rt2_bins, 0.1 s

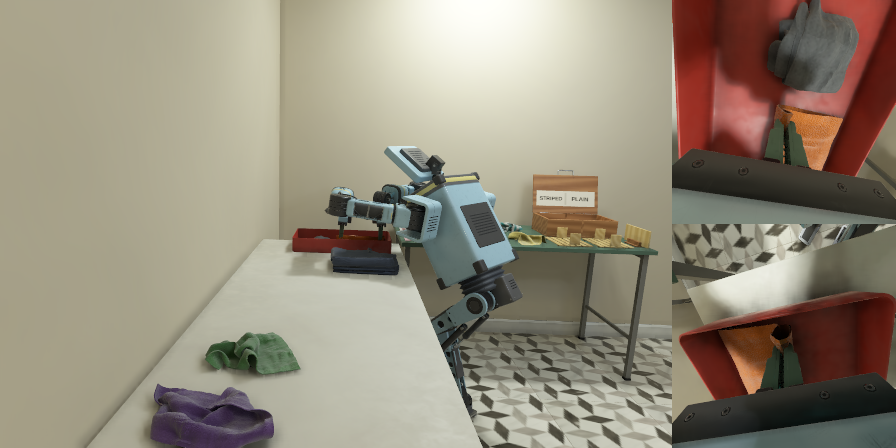R 424 56 70, 9 -11 -99, -68 72 -14, 3. L 575 195 70, 15 -4 -99, 68 -72 13, 4. Base. Camera -1133 1973 597, 69 -70 -19, -71 -70 3

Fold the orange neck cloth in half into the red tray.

0 125 132 123 128 128 128 255 125 132 123 128 128 128 240 128 128 128
